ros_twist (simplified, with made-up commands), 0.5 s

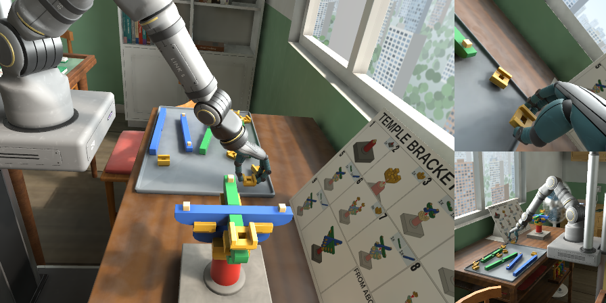R 542 -50 44, 0 0 -100, 100 6 0, 28, tips 13 19 104, 20 59 106, 5 59 105. Base. Camera 398 -684 493, 11 85 -51, 99 -7 10

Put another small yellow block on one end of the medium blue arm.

twist: {linear: {x: -0.070, y: -0.122, z: 0.177}, angular: {x: 0.00, y: -0.01, z: -0.18}}
gripper: {position: 0.013}
thumb: {thumb_x: 0.000, thumb_y: 0.000, thumb_z: 0.000}
index: {index_x: 0.000, index_y: 0.000, index_z: 0.000}
middle: {middle_x: 0.000, middle_y: 0.000, middle_z: 0.000}
cmd_vel: {linear: {x: 0.000, y: 0.000}, angular: {z: 0.000}}
